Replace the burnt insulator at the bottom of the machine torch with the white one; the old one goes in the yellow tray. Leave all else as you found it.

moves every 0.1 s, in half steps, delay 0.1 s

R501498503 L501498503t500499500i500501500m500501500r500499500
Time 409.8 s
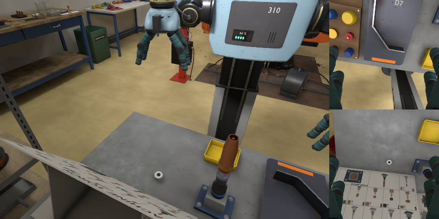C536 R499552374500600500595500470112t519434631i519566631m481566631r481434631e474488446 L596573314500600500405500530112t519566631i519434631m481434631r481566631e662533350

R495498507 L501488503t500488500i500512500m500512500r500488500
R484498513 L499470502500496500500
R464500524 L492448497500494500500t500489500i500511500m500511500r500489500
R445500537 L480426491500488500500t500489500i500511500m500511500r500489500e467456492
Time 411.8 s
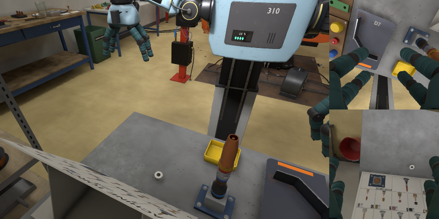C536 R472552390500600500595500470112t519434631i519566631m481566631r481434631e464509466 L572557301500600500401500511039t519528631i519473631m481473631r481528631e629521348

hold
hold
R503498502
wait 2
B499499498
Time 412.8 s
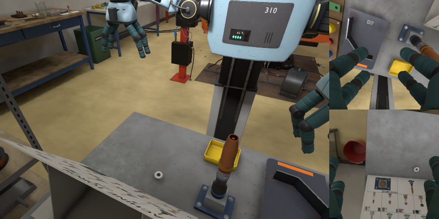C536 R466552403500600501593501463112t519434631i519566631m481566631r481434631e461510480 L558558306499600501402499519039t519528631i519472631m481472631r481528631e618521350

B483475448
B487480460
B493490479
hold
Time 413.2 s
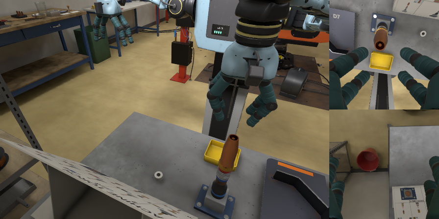C536 R453552429501600499588499452112t519434631i519566631m481566631r481434631e460509502 L533556322501600500405501530039t519528631i519472631m481472631r481528631e600521356

hold
hold
hold
hold
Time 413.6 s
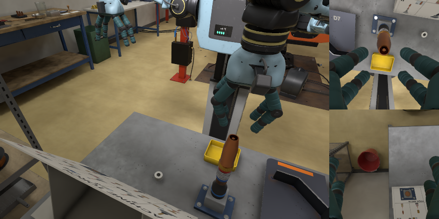C536 R455552425500600501588500452112t519434631i519566631m481566631r481434631e460509502 L536558318500600501405500530039t519528631i519472631m481472631r481528631e601521355

hold
hold
hold
hold
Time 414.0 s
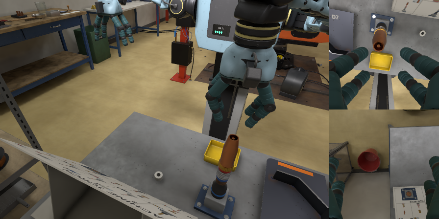C536 R454552427501600500588500452112t519434631i519566631m481566631r481434631e460510502 L534557320500600500405500530039t519528631i519472631m481472631r481528631e600521355

L504500501
hold
hold
hold
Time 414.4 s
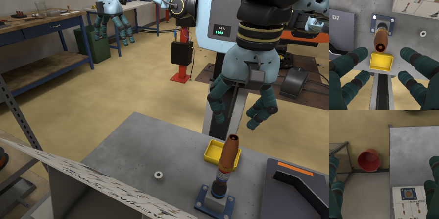C536 R454552427500600500588500452112t519434631i519566631m481566631r481434631e460510502 L535557320500600500405500530039t519528631i519472631m481472631r481528631e601521355

L514510512
L521522519
L521538519
L517552514
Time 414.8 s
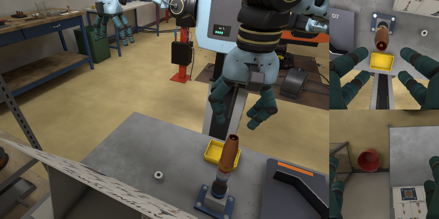C536 R454552427501600500588500452112t519434631i519566631m481566631r481434631e460510502 L537560322500600500405500530039t519528631i519472631m481472631r481528631e605522354

L509562508
L505566503
L503568502
L504568501
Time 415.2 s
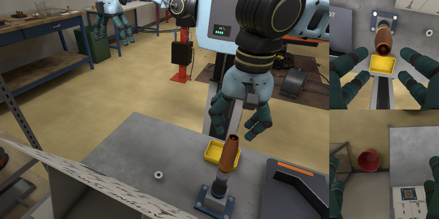C536 R454552427500600500588500452112t519434631i519566631m481566631r481434631e460510502 L537569323500600500405500530039t519528631i519472631m481472631r481528631e607526353

L504560501
L503550502
L503530502
L503516502
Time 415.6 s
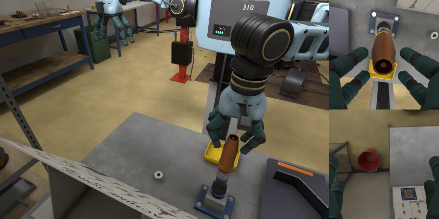C536 R454552427500600500588500452112t519434631i519566631m481566631r481434631e460510502 L537579323500600500405500530039t519528631i519472631m481472631r481528631e608531352

hold
hold
hold
Lt500494500i500506500m500506500r500494500
Lt500488500i500512500m500512500r500488500
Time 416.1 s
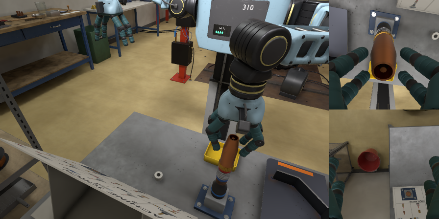C536 R454552427500600500588500452112t519434631i519566631m481566631r481434631e460510502 L537580323500600500405500530038t519527631i519473631m481473631r481527631e608532352

Lt500488500i500512500m500512500r500488500
Lt500495499i500508498m500508498r500492498
Lt500482491i500529486m500526487r500474487
Lt500469480i500547466m500541469r500459469
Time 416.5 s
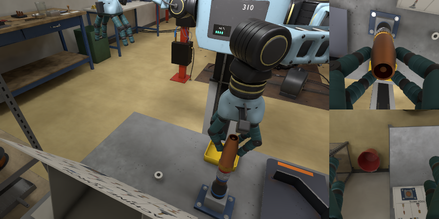C536 R454552427500600500588500452112t519434631i519566631m481566631r481434631e460510502 L537580323500600500405500530026t519520632i519478632m481484630r481516630e608532352

Lt500463475i500552455m500542461r500458461
L503490502i500551456m500534469r500466469
L503480502t500462476i500552454m500535468r500465468
L503472502
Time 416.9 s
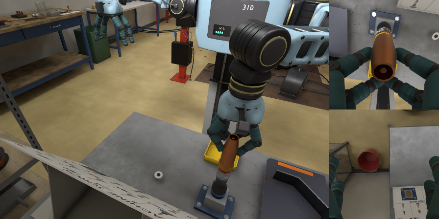C536 R454552427500600500588500452112t519434631i519566631m481566631r481434631e460510502 L537580323501600500405500530022t519519630i519480631m481495625r481505625e608532352

L503468502
L503464502
L504454501
L503442499
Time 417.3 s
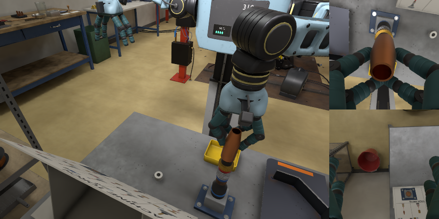C536 R454552427500600500588500452112t519434631i519566631m481566631r481434631e460510502 L538575323500600500405500530022t519518630i519480631m481496625r481505625e608530352

L503434502
L503430502
L503428502
L503434502
